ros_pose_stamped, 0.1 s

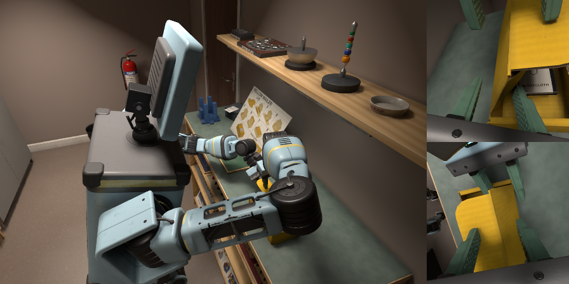R 470 -15 177, 13 15 -98, 99 3 14, 50. L 503 25 98, 29 -80 -52, -86 1 -50, 44. Base. Camera 79 -664 848, 21 81 -55, 96 -27 -3
right_pose: {position: {x: 0.4695, y: -0.0151, z: 0.1766}, orientation: {x: -0.691, y: -0.716, z: -0.098, w: 0.004}}
right_gripper: {position: 0.0503}
left_pose: {position: {x: 0.5026, y: 0.0246, z: 0.0977}, orientation: {x: 0.525, y: -0.698, z: 0.467, w: 0.141}}
left_gripper: {position: 0.0439}
base: {forward: 0.0000, left: 0.0000, turn_left: 0.000}

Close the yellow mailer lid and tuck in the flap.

right_pose: {position: {x: 0.4691, y: -0.0152, z: 0.1761}, orientation: {x: -0.691, y: -0.716, z: -0.099, w: 0.004}}
right_gripper: {position: 0.0504}
left_pose: {position: {x: 0.4945, y: 0.0337, z: 0.0928}, orientation: {x: 0.548, y: -0.684, z: 0.461, w: 0.141}}
left_gripper: {position: 0.0438}
base: {forward: 0.0001, left: -0.0002, turn_left: 0.000}
